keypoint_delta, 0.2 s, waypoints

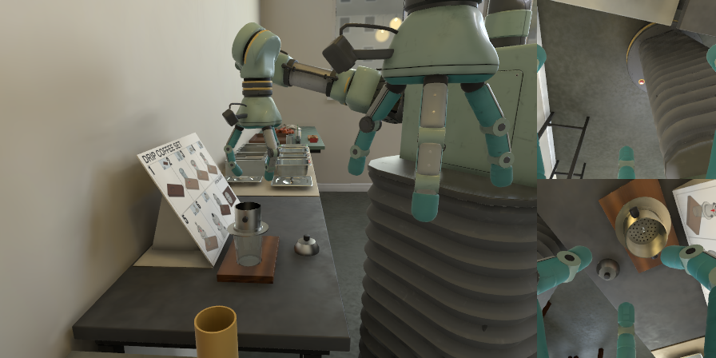R -23 154 678, -1 100 1, -47 -2 88, 69, tips 0 -43 146, 37 21 147, -37 21 146. L 151 83 315, 0 100 1, -59 -1 81, 142, tips 0 82 147, 71 -41 147, -71 -41 147. Base. Camera 386, -1 25 97, 100 2 0

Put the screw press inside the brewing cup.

R501500509502499493498500501t500500500i501501500m499500500 L501497509500502499500499498 B479462500
